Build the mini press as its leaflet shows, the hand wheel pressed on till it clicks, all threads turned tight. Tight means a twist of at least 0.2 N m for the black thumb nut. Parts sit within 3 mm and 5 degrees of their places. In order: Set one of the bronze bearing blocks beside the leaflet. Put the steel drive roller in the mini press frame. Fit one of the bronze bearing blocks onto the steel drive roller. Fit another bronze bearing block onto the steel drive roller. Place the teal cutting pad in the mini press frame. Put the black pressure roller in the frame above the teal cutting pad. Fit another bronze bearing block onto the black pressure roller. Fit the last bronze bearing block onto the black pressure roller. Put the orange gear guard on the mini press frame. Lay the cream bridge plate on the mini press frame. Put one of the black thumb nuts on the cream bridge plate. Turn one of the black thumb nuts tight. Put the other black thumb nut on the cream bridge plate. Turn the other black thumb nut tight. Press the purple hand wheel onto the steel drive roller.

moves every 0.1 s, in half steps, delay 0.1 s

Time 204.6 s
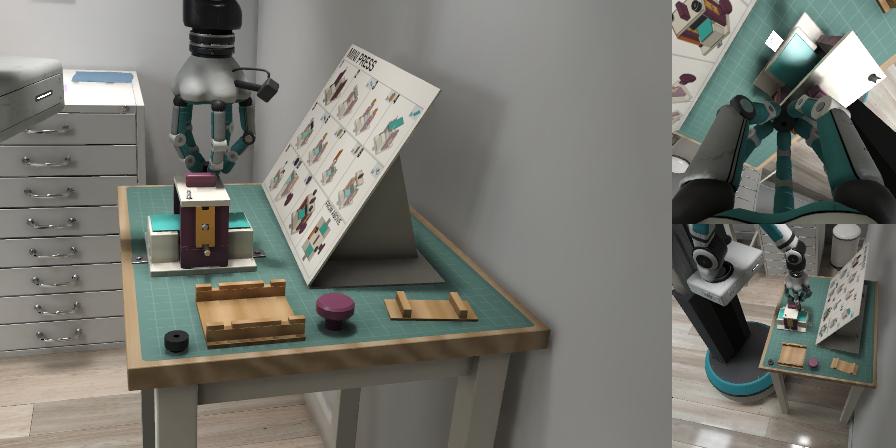C520 R461568495500600500400500497023t500481647i518494647m511515647r489516647l481494646e397429475

R498500498500588500500t500500499i500501499r499500499l505502500
R498500498500604500500t500504499i494503497m495495497r503495497l504501498
R498500498500606500500t500510496i487505492m490487492r509487493l512503493
R498500498500604500500t500515492i479508487m485482486r513481488l519505487
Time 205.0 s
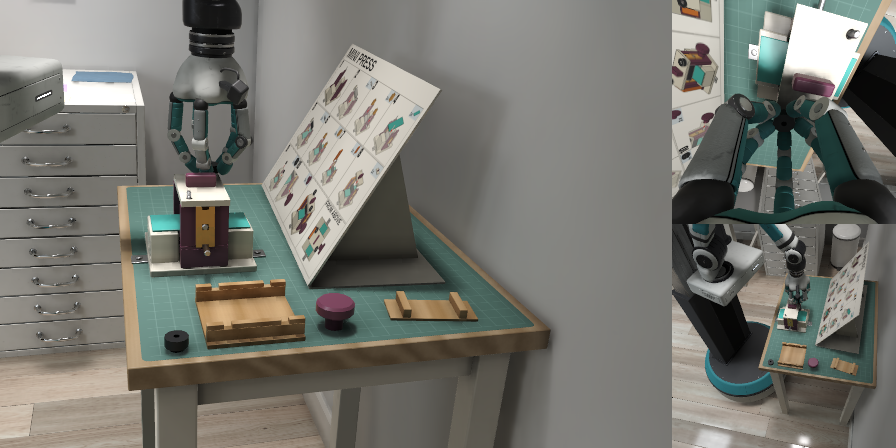C520 R461568495500600500419500559022t500481646i517493647m511514647r489516646l483495647e397429475

R498498498500606500500t500515492i479508486m485481486r513481487l521506486
R498498498500606500500i480509487m486482486l520506487
R498498498500604500500
R498498498500604500500
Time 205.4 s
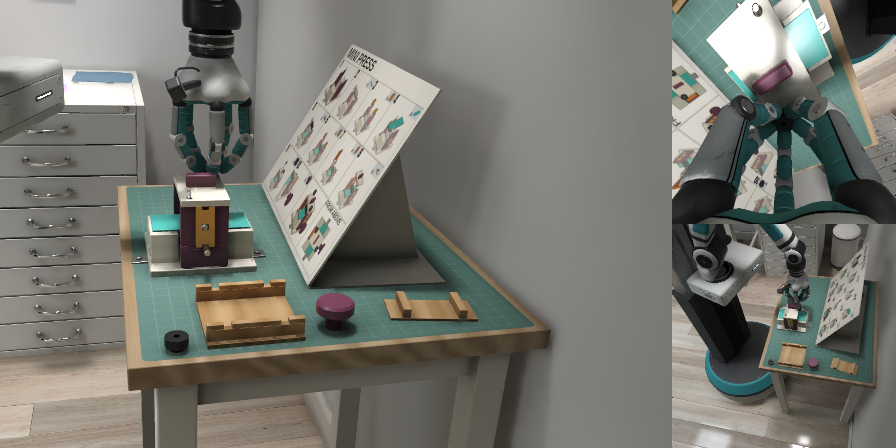C520 R461568495500600500484500599019t500482646i516493646m511513647r490515646l483496646e397429475

R498498498500606500500l520505487
R498498498500606500500
R498498498502604500500
R498498498502604500500
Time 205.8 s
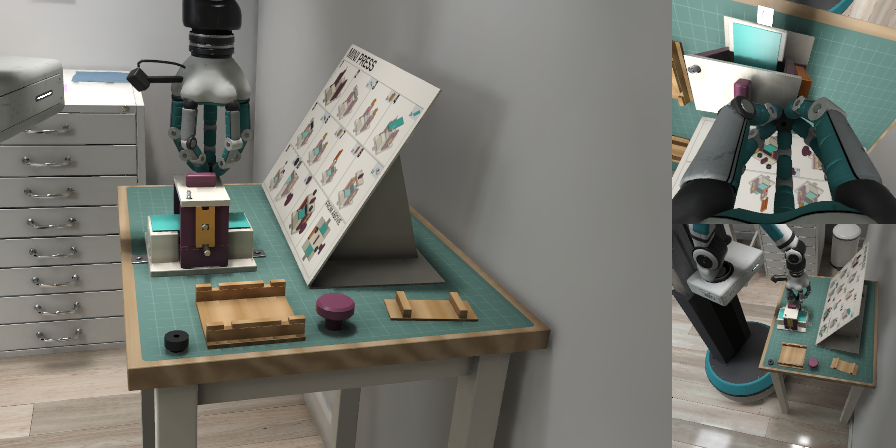C520 R461568495500600500559500581019t500482646i516493646m511513647r490515646l483496646e397429475

R498498498500606500500i481510487r512481487l520504488
R498498498500606500500
R498498498500604500500
R498498498500604500500
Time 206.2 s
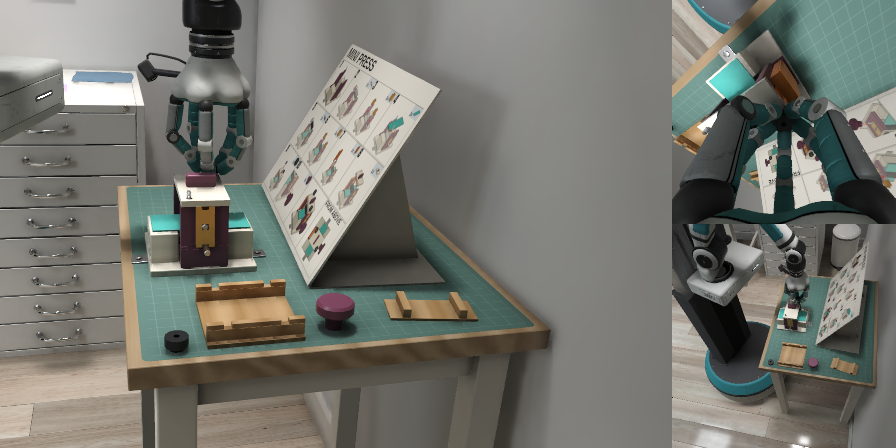C520 R461569495500600500599500515019t500482646i516493646m511513647r490515646l483495646e397429475

R498498498500606500500
R498498498502606500500
R498496498502604500500
R496496498500604500500
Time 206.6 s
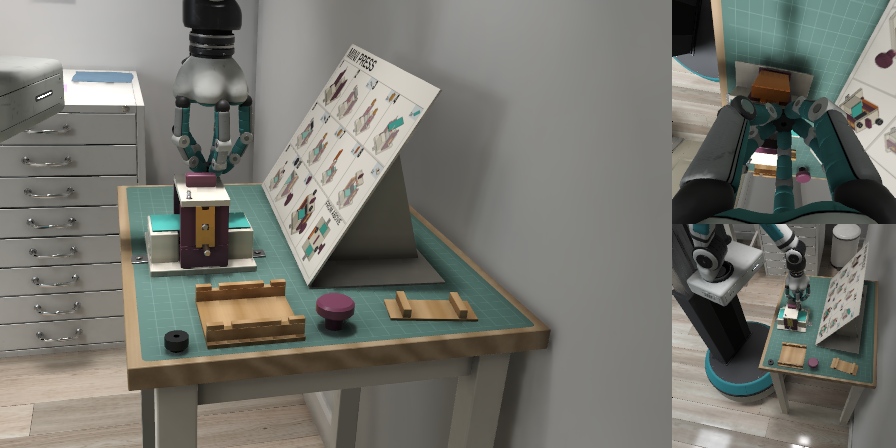C520 R461569495500600500580500440019t500482646i516493646m511513647r490515646l483495646e397429475

R498498498500606500500
R498498498500606500500
R498496498500604500500i481511488r512480487l519504489
R498496498500604500500
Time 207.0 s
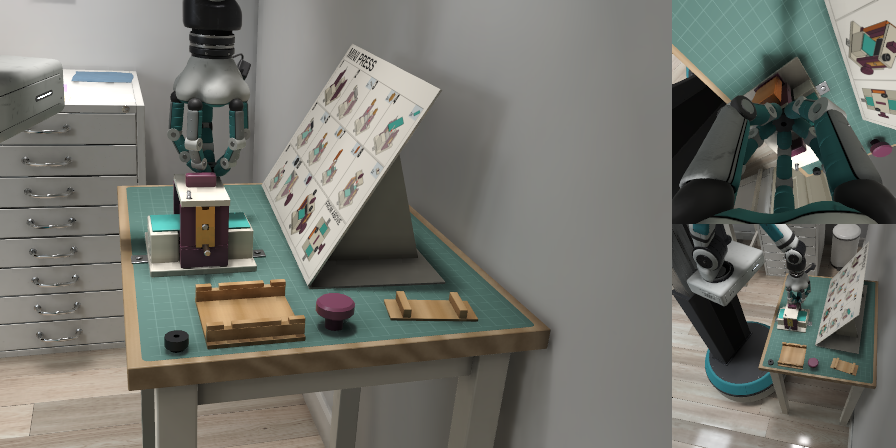C520 R461569495500600500514500401019t500482646i516493646m511513647r490515646l483495646e397429475

R498496498502606500500
R498498500502606500500
R498498500500604500500
R498496500500602500500
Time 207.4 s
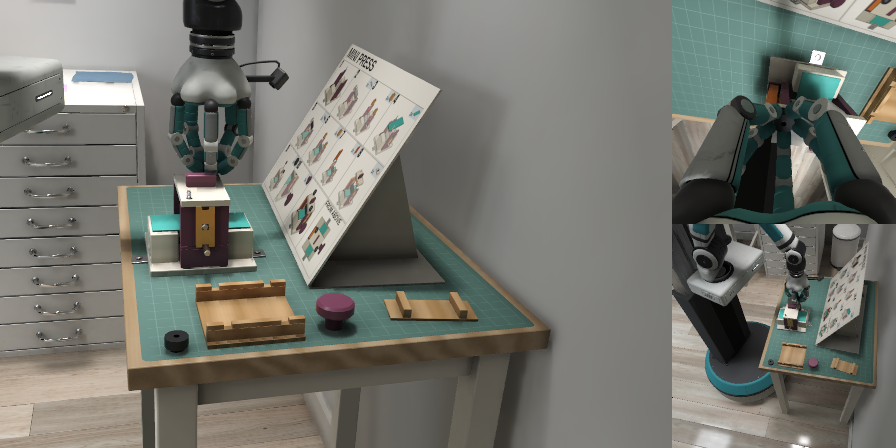C520 R461569495500600501439500420019t500482646i516494646m510513647r489514646l483495646e397429475

R498496500500574500500
R498498498500532500500
hold
Rm487483488l518504490
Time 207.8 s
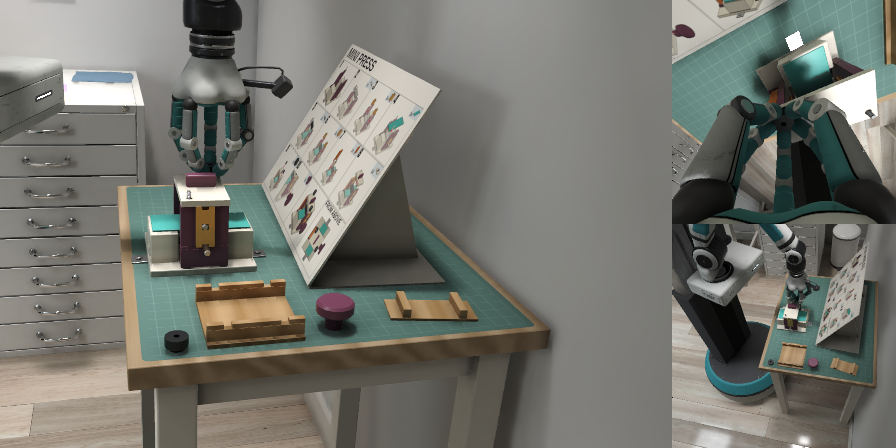C520 R461569495500600500412500453019t500482646i516494646m510513647r489514646l483495646e397429475

Rt500510494i487508491m490487491r509485490l513502493
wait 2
R498498500l513503493
hold
Rt500512494i485509491m489486490r510484489l514503492
Rt500514493i483509490m488484489r511482488l516504491
Rt500515492i481510488m487482487r513481486l518505490
Rt500510495i487507493m491488492r509487492l512503494
R498500500500498498500t500502499i497502499m498497499r502497499l503501499
R498500500500494498500t500499500i501500500m500501500r499500500l499500500
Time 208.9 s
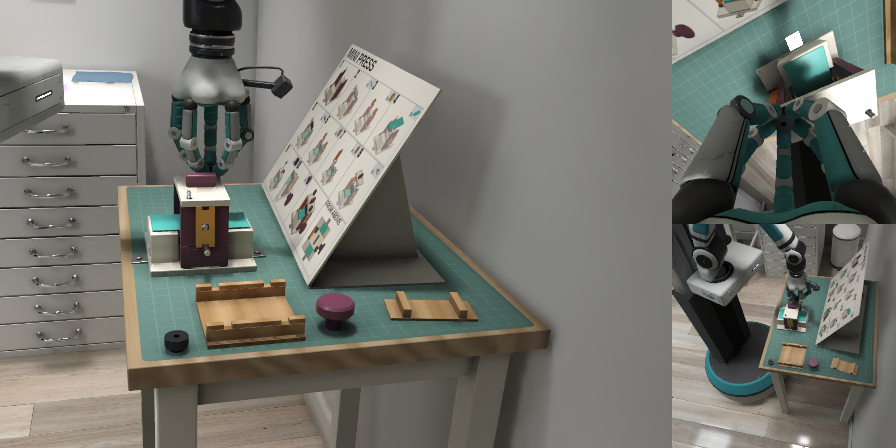C520 R461569495500600500412500453019t500482646i516493647m511513647r489515647l483495646e397429475

R498496498500488500500m500501500r499500500
R498496498500474500500t500499499i501500499m500500499r499500499l499500499
R498496500500440500500t500499499m501500499r500501499l499500499
R498496500500408500500t500497499i503499499m502502499r499503499l497499499
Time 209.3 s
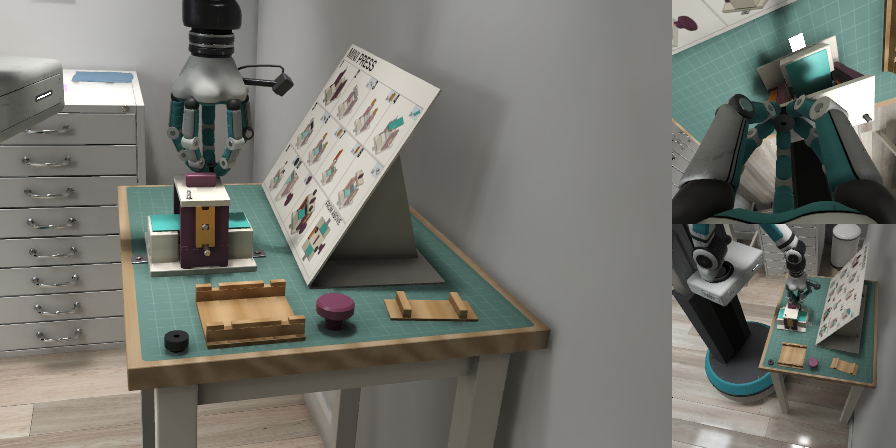C520 R461568495500600500421500439024t500479646i519493647m511516647r488515647l481494646e397429475

R500498498500396500500m502501499l497499500
R500498498500396500500t500499500m502501499r499502500
R498498498500396500500m502502500r499501501
R498498498502394500500t500500501i501500501m501502500
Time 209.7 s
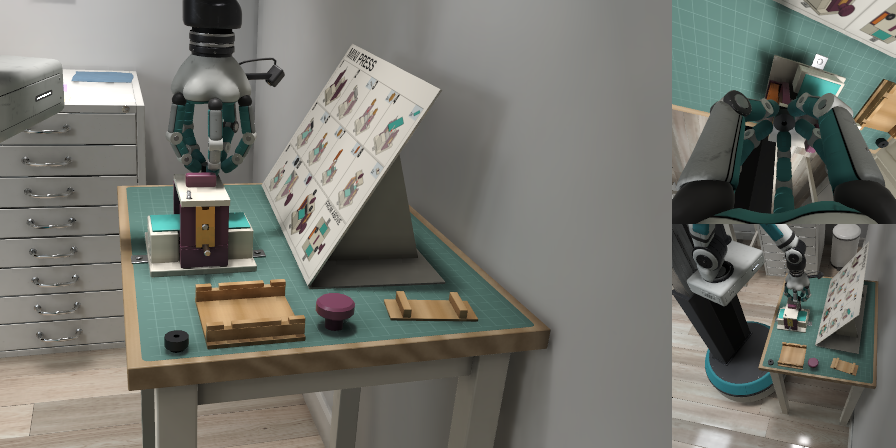C520 R461568495500600500486500401028t500477645i521492646m513517646r487518646l479493646e397429475

R498498498502394500500r499501500
R498498498500396500500t500499501
R498500498500396500500
R498500498500396500500l499499501
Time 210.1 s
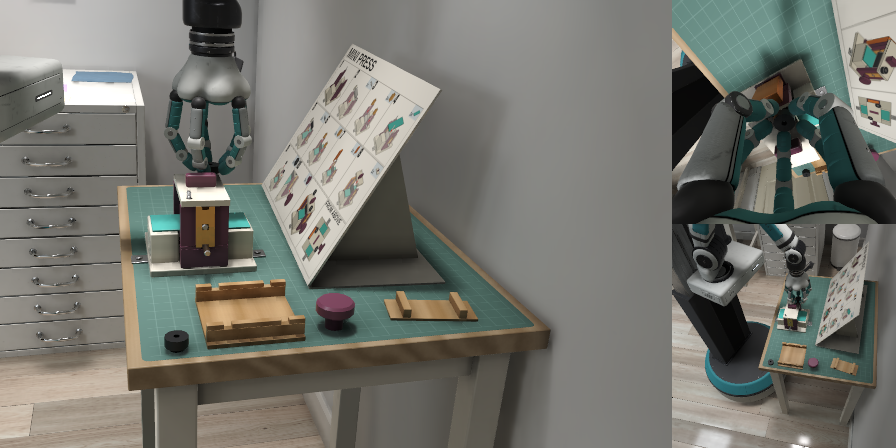C520 R461568495500600500560500420031t500477646i522492647m514519646r486519646l479493646e397429475

R498498498500396498500
R498498498500394498500
R498498498500394500500
R500498498500396500500
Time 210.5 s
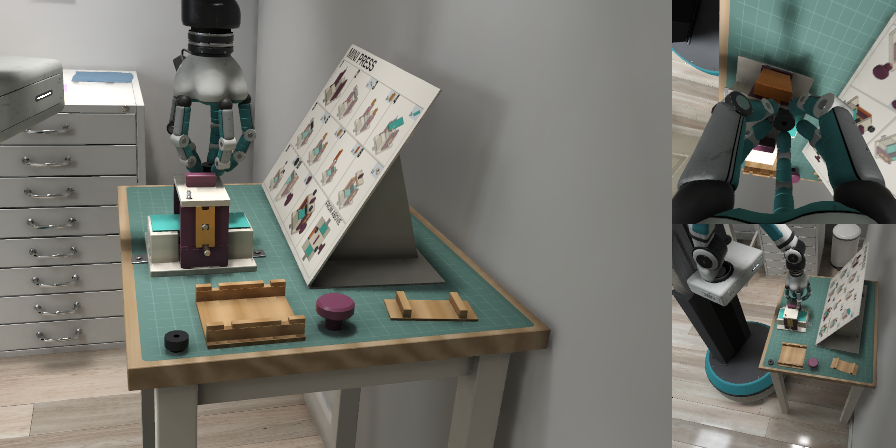C520 R461568495501600500599499487031t500477647i522492647m514519646r486519646l478492647e397429475

R500498498500396500500
R498498498500396500500
R498500498500394500500
R498500498500394500500
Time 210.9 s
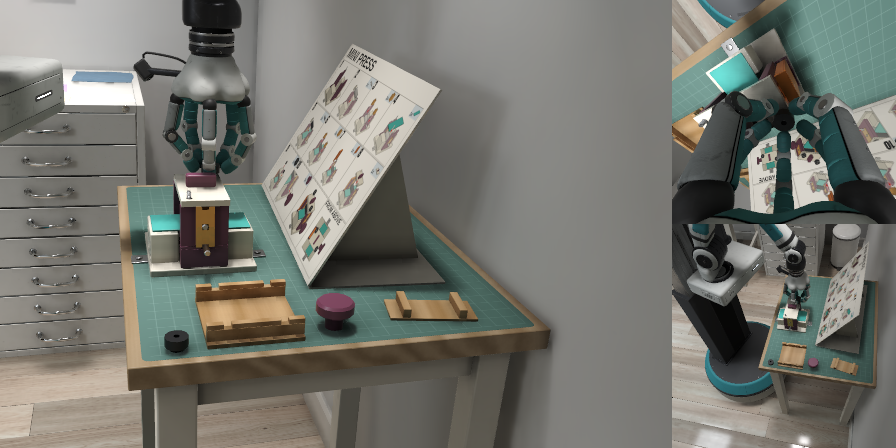C520 R461568495500600500579500561031t500477647i522492647m514519646r486519646l478492647e397429475

R498498498500396500500
R498498498500396498500
R500498498500396498500
R498498498500396500500
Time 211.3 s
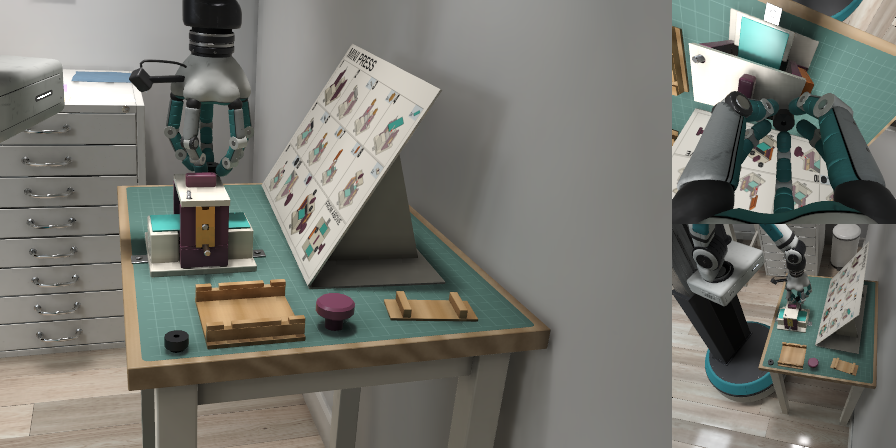C520 R461568495500600501513499599031t500477647i522492647m514519646r486519646l478492647e397429475

R498498498500394500500
R498498498500394500500
R498498498500396498500
R498500500500396498500
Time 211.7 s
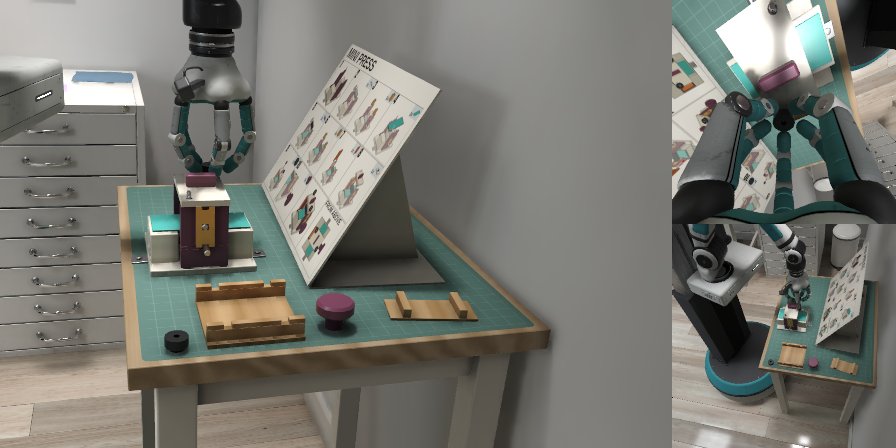C520 R461568495500600500438500579031t500477647i522492647m514519646r486519646l478492647e397429475

R498500500500396500500
R500498498500396500500
R500498498500398498500
R498498498500430498500
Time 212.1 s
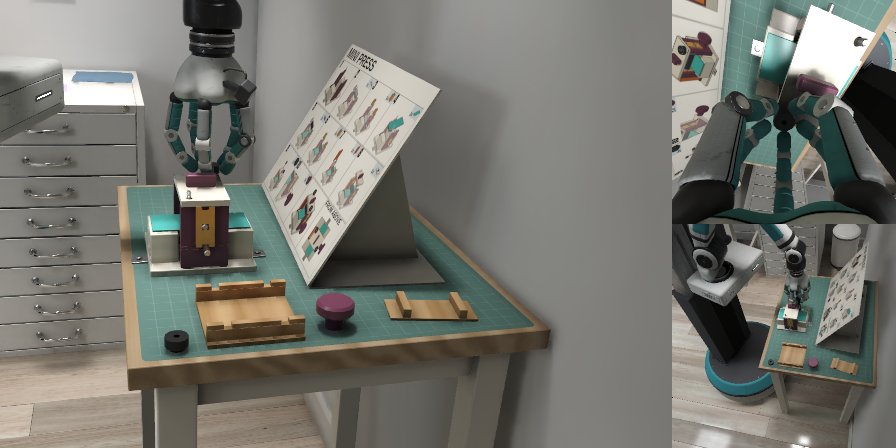C520 R461568495500600500401500513031t500477647i522492647m514519646r486519646l478492647e397429475

R496498498500472500500
R498498498
hold
Rt500501500i499501500m499500500l502501500
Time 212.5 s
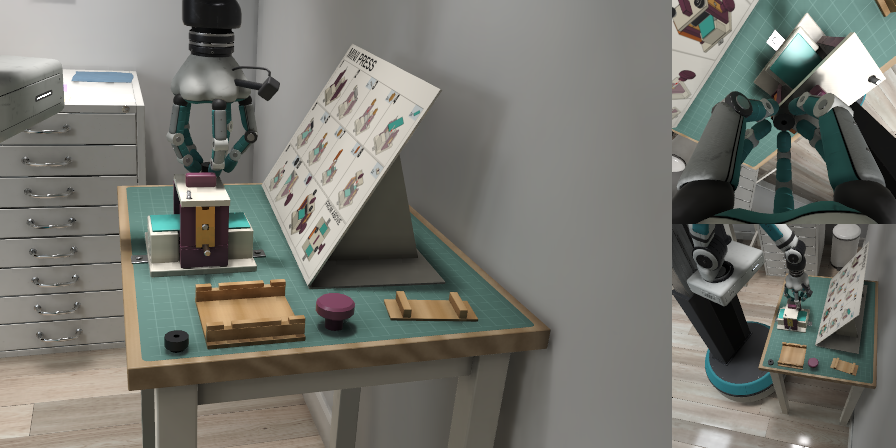C520 R461568495500600500400500491031t500477647i522492647m514519646r486519646l478492647e397429475

R498502498t500505500i495502500m497497500r502497500l505502500
R498504498500504500500m497496500l506502499
R498502498500510500500t500505500i495502499m497496500r503497500l506502499
R498500498500518500500t500501500i494502499m497496500r503496500l501501499
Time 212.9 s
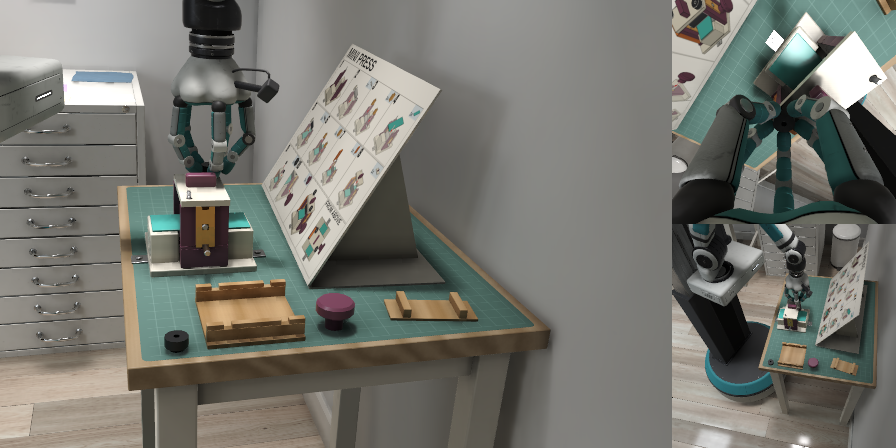C520 R461569495500600500400500494024t500481647i518494647m512516647r488517646l482494647e397429475

R498500498500548500500i499500500m500500499
R498500498500582500500m500500499r503496500
R498500498500600500500t500509496i488505494m492490494r506491495l512503494
R498500498500606500500t500520489i474509483m483478484r514480484l526507484
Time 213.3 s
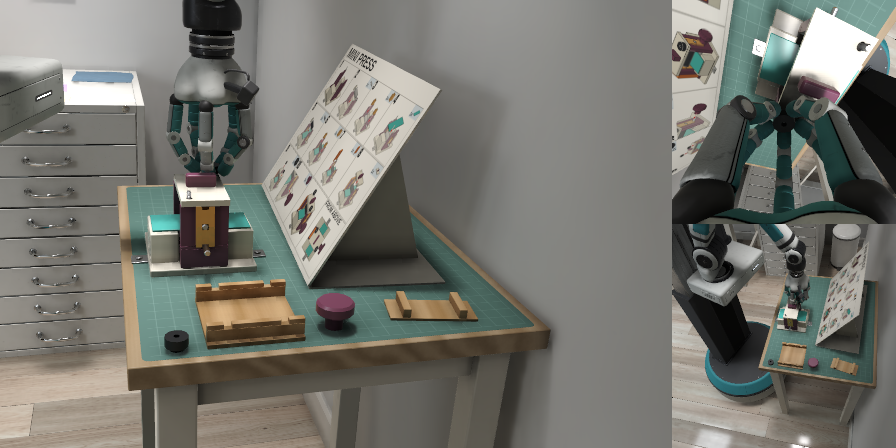C520 R461569495500600500411500546022t500481647i517494647m512516646r490515647l482495646e397429475

R498500498500608500500t500528481i464513470m477469472r520471471l536511472
R498498498500606500500t500528481i464513469m478469471r521471471l535511472
R498498498500606500500t500527481m480469472r520471472l534512472
R498498498500606500500i464512470
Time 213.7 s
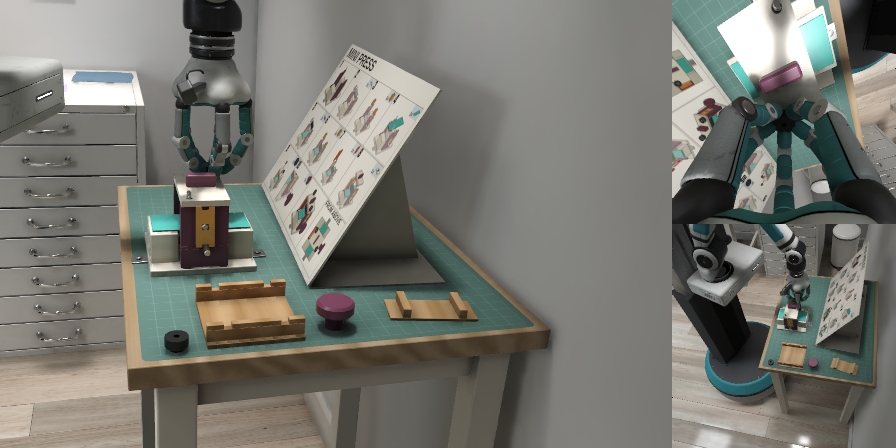C520 R461569495500600500471500596018t500483646i516495646m509515646r491514646l484494645e398429475

R498496498502606500500l533512473
R498496498502608500500
R498498498500608500500
R498496498500606500500
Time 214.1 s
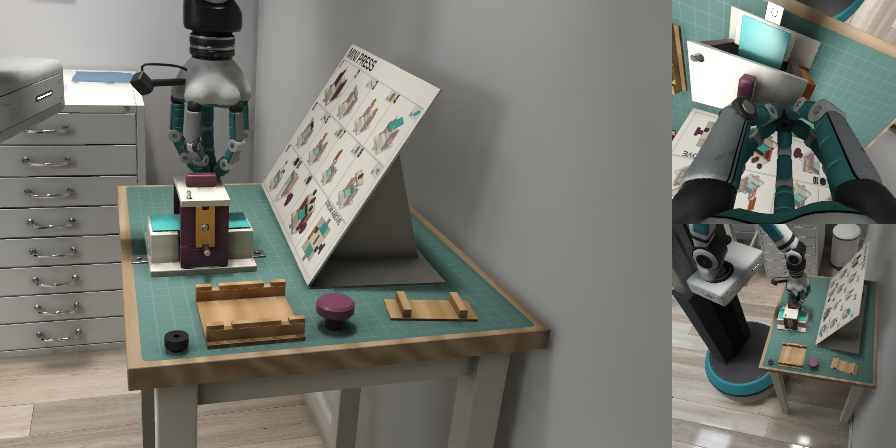C520 R461569495500600500549500587018t500483646i516495646m509515646r491514646l484495645e398429475

R498496500500606500500m481468472r519471472l533513473
R498496500500606500500
R498496500500606500500
R498496498500604500500
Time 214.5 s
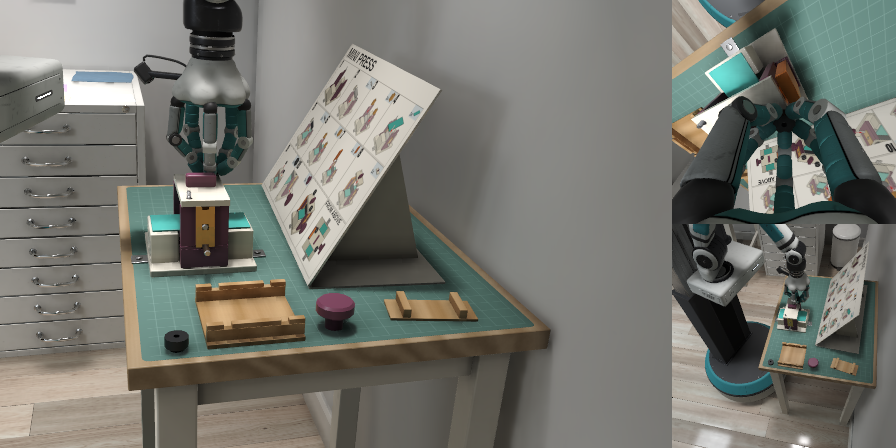C520 R461569495500600500597500526018t500483646i516494646m509515646r491514646l484495645e398429475

R498496498500570498500
R498496500500528498500
Rt500524484i467511473m483470475r516472476l530511477
Rt500526482i464512469m481468472r518470472l533511474
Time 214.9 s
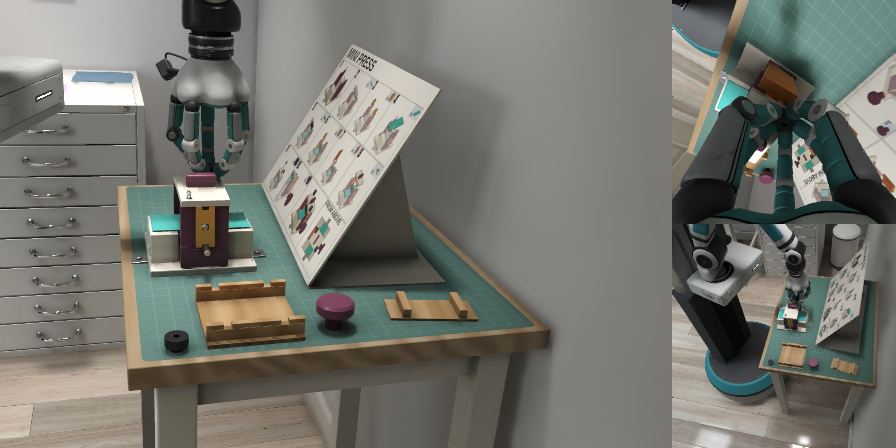C520 R461569494500600500600500495018t500483646i516494646m510514646r492514646l484495645e397429475

R498496500500502500500
R498496500500518500500
R498496500500538500500i464513469m482468472r517470472
R498496500500550500500
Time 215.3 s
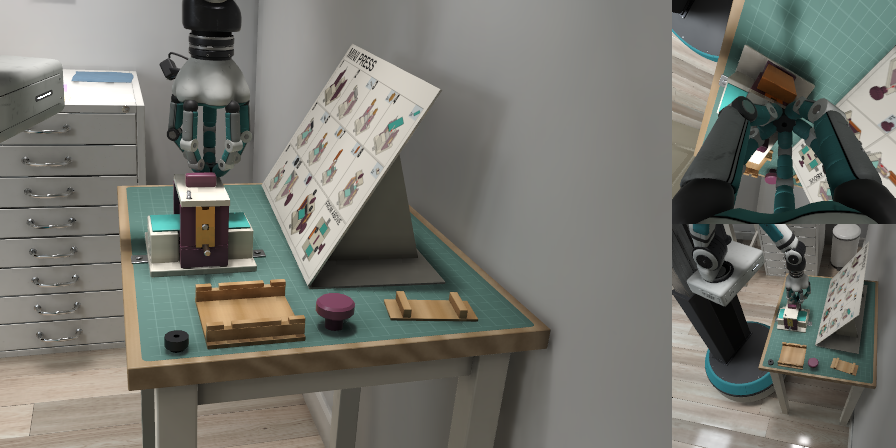C520 R461569494500600500598500480018t500483646i516494646m510514646r492514646l484496645e398429475

R498496500500552500500
R498496500500554500500
R498496498500554500500i466517469m478471472r514467471l534505474
R498496498500552500500i468519470m477473473r512466472l535502474
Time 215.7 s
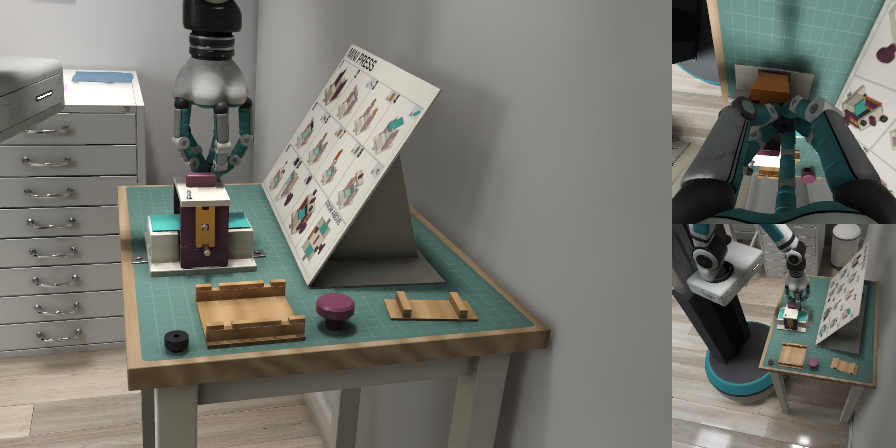C520 R461569495500600500583500444018t500483646i513489646m514510645r496517645l484501645e398429475

R498496498500552500500i469522470m475475473r509465473l535498475
R498496498500552498500
R498496500500554498500t501526482i470524471m473477474r507464473l536495475
R498496500500554500500t501526482i470525470r506463473l536495475
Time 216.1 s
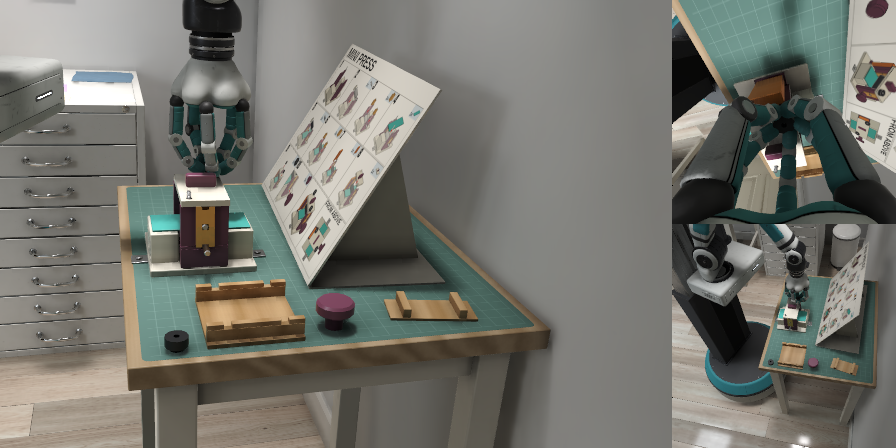C520 R461569495500600500554500416018t500484646i512489645m514509645r497517645l484501645e398429475

R498496498502554500500t501526482i471526470r506462472l536493474
R498496498500554500500
R498496498500552500500t501526482i471527470m472478474r505462472l537492474
R498496500500542500500
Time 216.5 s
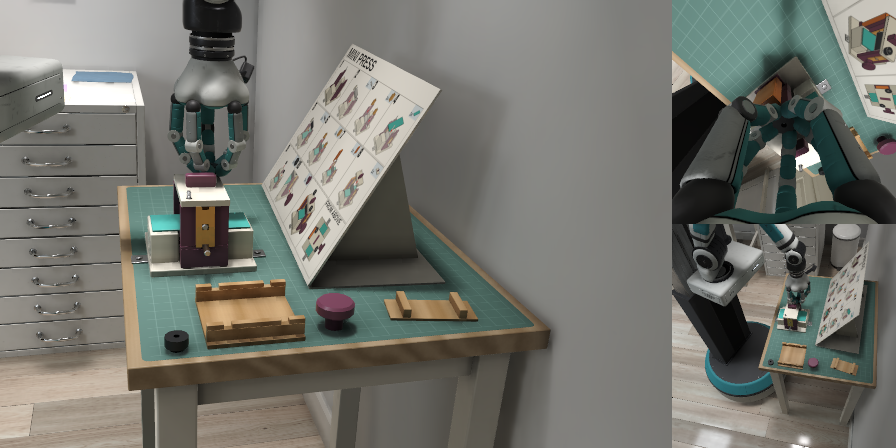C520 R461569495500600500518500402018t500483646i513489645m514510645r496516645l484500645e398429475

R498496498500528500500t501526481i471529469r504461471l538491473
R498496498500520500500t501526482m471479474r503460471l538490473
R498498498500492500500t501526482i472530469l538489473
Rt501526482i472531469m471479474r503460471
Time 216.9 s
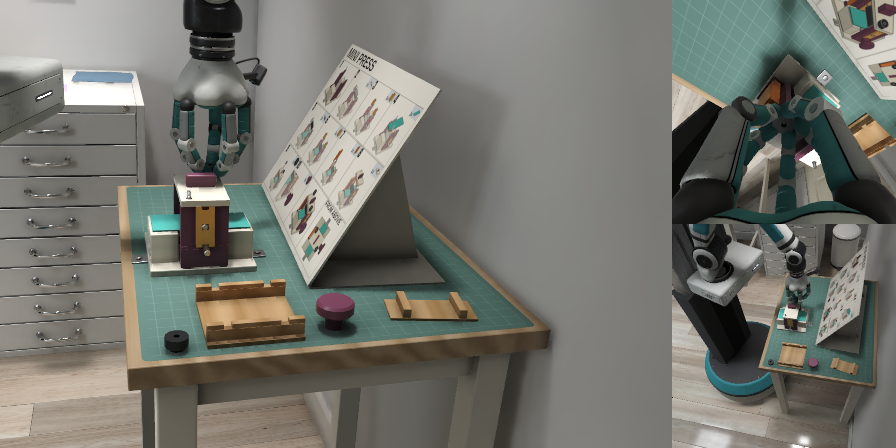C520 R461569495500600500510500400017t500483646i513490646m513511645r495516645l483498646e398429475

Rt501526482l539490472
Rt501526482r504460470l539494472
Rt501526482l538500472
R496498498500500500500t501526481l538503471
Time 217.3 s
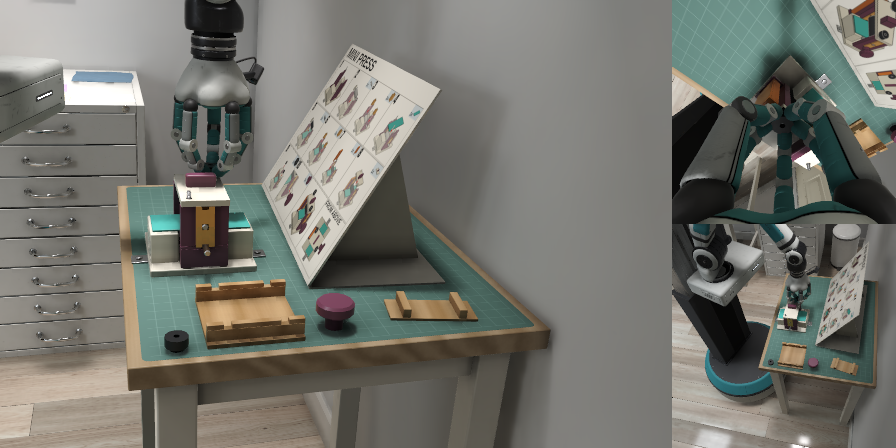C520 R462569495500600500513500401017t500483646i514497645m508513645r489514646l483490647e398429475

Rt501526482i471523471m478475475l538505471
Rt501526482l538506471
Rt501526482i471521472m479475476l538507471
Rt501517490i479512484m486484487r509474483l525505485
R492498498500508500500t500503498i496503498m497497498r501495498l505501498
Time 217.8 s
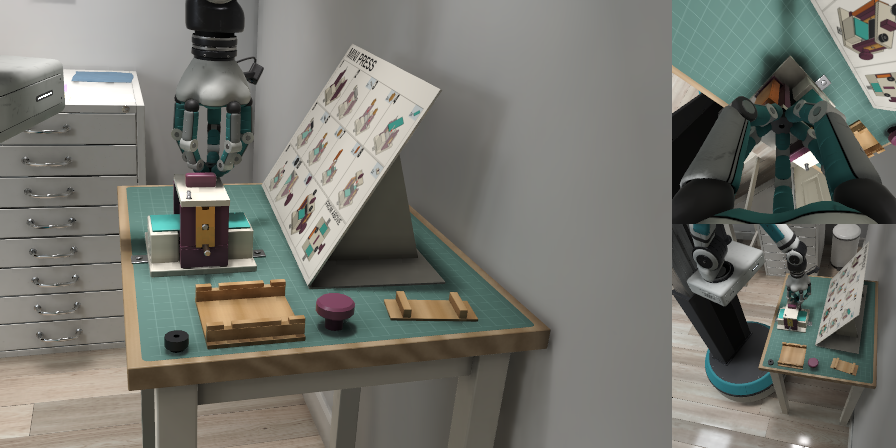C520 R462569495500600500515500401018t500483646i514497645m507514645r488514646l483490647e398429475

Rt500499500i501500500m500501500r499500500l500499500
Rr499500500l500499500
Rt500500499i500502499m499501499l500499499
Rt500500499i500502499r498499499l500499499
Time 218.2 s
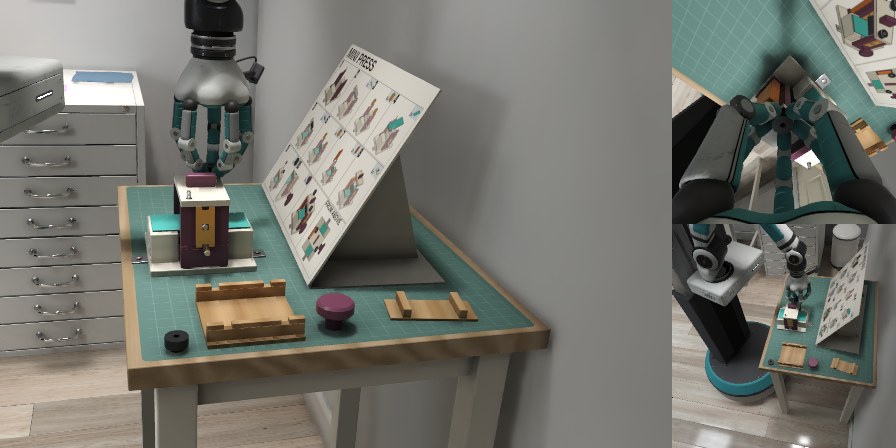C520 R461569495500600500512500401023t500481646i517495646m509516646r488517647l481490647e398429475

Rt500497499i502501499m500502499r496501499l497498499
Rt500497500i503501499l497498500
Rt500497500m500502499
Rt500499500i501502499r500501500
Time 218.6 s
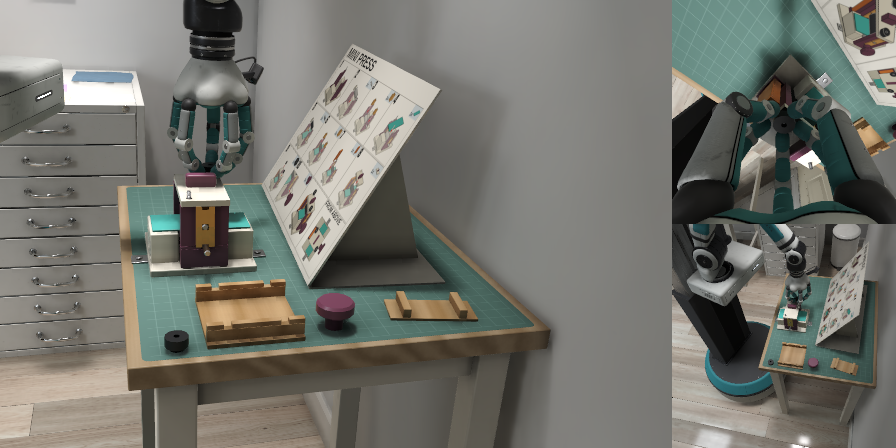C520 R461569495500600500512500401028t500478646i520495646m510518645r485517646l479488647e398429475

Rt500501500r501500500
Rt500501500m501500500
hold
R496496498m500499500
R496494498i499501499
R496492498
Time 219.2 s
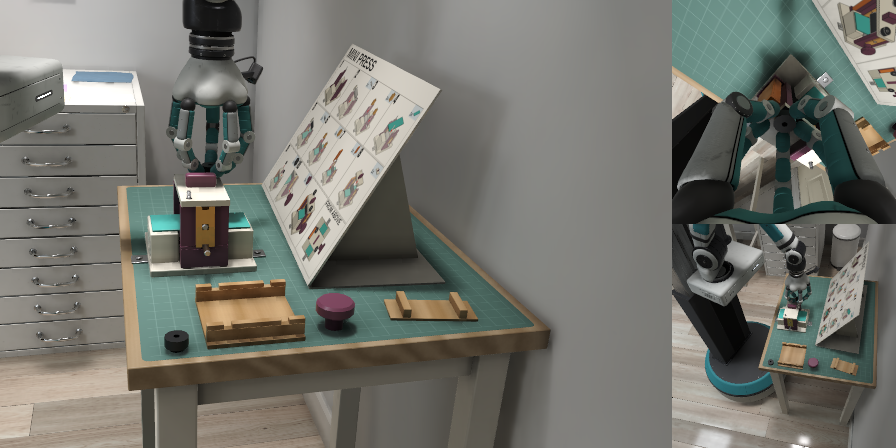C520 R461569495500600500512500401027t500479646i521496645m510518645r486517646l479488647e397429475

R498492498i498501499
Ri497501499
hold
hold
R498502498500502498500t500501501i501497501m502499501r501500501l502505500
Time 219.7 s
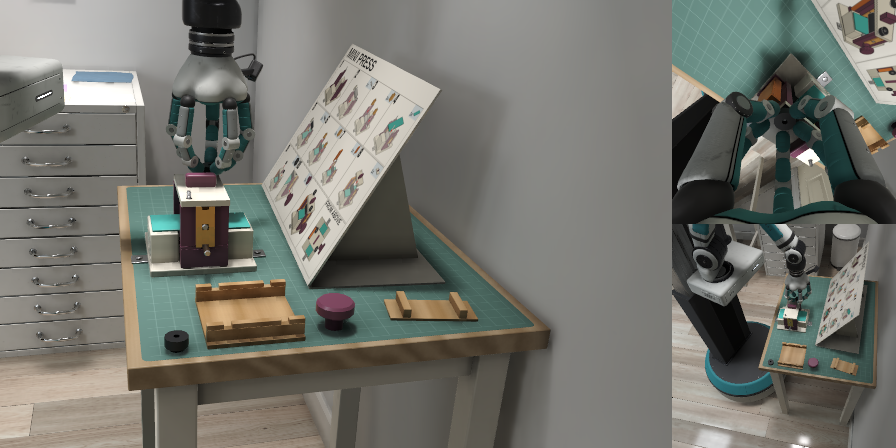C520 R461568495500600500512500401027t500479646i520496645m510518645r486517646l479488647e397429475

R498506498500506498500t500503501i502497501m501497501r503499501l504506500
R496504498500512500500r503498501
R498500500500518500500t500505500m499497500r503497500l505503499
R498498500500530500500t500499500m501501500r503496500l505502500
